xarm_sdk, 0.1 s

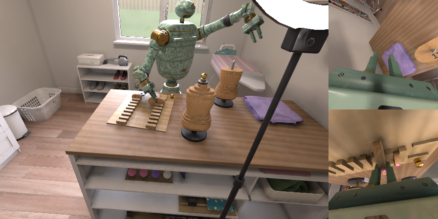R 329 -477 869, 44 34 -83, -63 78 -1, 15. L 696 18 1286, 66 -27 -70, -71 7 -70, 29. Base. Camera 1149 -1145 1443, -62 57 -53, 66 75 5
right.set_servo_cartesian([329.2, -477.3, 869.4, -179.2, 33.8, -140.4])
right.set_gripper_position(118)
left.set_servo_cartesian([696.4, 18.5, 1285.8, -134.8, -8.3, -104.2])
left.set_gripper_position(223)
base.move(0.0, 0.0, 0.0)

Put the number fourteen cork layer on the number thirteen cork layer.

right.set_servo_cartesian([330.2, -476.5, 888.3, -178.8, 33.7, -140.2])
right.set_gripper_position(60)
left.set_servo_cartesian([696.6, 18.5, 1285.7, -134.8, -8.3, -104.2])
base.move(0.1, 0.1, 0.0)
